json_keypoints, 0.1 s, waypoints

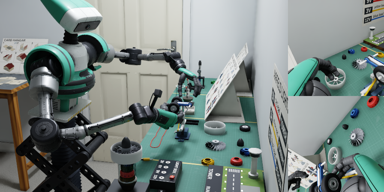R 526 -70 148, -1 100 0, 84 1 -54, 41, tips 16 18 124, 24 75 125, 6 73 125, -10 43 56, -22 41 51. L 560 131 157, 0 -52 -86, -96 23 -14, 56, tips 15 -11 125, 24 -82 125, 6 -82 126, -10 -40 66, -21 -39 59. Base. Camera 764 -1401 617, -25 92 -29, 97 26 -2
{"right": {"points": [527.5, -190.2, 147.6, 500.7, -70.5, 164.5, 552.3, -69.9, 131.8], "thumb": [15.7, 17.9, 124.4], "index": [23.8, 74.8, 125.1], "middle": [6.2, 73.0, 125.0], "ring": [-10.3, 42.7, 55.6], "little": [-21.8, 41.5, 51.0]}, "left": {"points": [559.8, 193.5, 259.5, 523.3, 139.9, 151.6, 596.9, 122.7, 162.2], "thumb": [14.9, -10.9, 124.7], "index": [23.9, -82.0, 125.1], "middle": [6.1, -82.4, 125.6], "ring": [-9.6, -40.4, 66.1], "little": [-21.5, -38.8, 59.2]}, "base": [0.0, 0.0, 0.000]}

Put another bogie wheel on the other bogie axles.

{"right": {"points": [526.2, -187.5, 149.4, 506.5, -67.4, 161.0, 546.1, -67.6, 136.3], "thumb": [16.6, 33.2, 121.5], "index": [22.8, 66.6, 123.6], "middle": [6.2, 67.1, 124.0], "ring": [-10.6, 42.2, 55.8], "little": [-21.3, 41.0, 51.5]}, "left": {"points": [560.8, 194.0, 258.4, 523.5, 139.6, 151.3, 597.0, 122.9, 161.1], "thumb": [14.2, -10.7, 124.7], "index": [23.8, -81.3, 125.1], "ring": [-9.6, -40.4, 65.8], "little": [-21.3, -38.8, 59.3]}, "base": [0.0, 0.1, 0.000]}
